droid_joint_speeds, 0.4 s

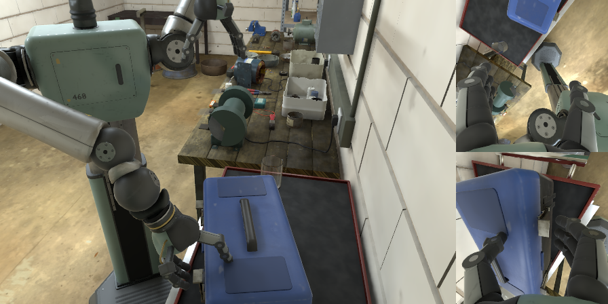R joints 105 0 -120 67 -37 23 -81, 651 133 1127, 15 43 -89, -27 -85 -46, 82, tips 0 -53 145, 23 47 147, 0 47 147, -23 47 147. L joints 17 146 28 126 -80 71 -131, 289 291 1455, 0 0 -100, 0 -100 0, 126, tips 0 76 145, 23 -74 147, 0 -74 147, -23 -74 147. Torso joints 894. Camera 1087 12 1687, -79 31 -53, 37 93 0

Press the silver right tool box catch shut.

[0.00, 0.00, 0.00, 0.00, 0.00, 0.00, 0.00, 0.57, 0.000, 0.013, -0.002, 0.000, -0.061, -0.008, 0.000, -0.059, -0.008, 0.000, 0.000, 0.000, 0.00, 0.00, 0.00, 0.00, 0.00, 0.00, 0.00, 0.00, 0.000, 0.000, 0.000, 0.000, 0.000, 0.000, 0.000, 0.000, 0.000, 0.000, 0.000, 0.000, 0.000]
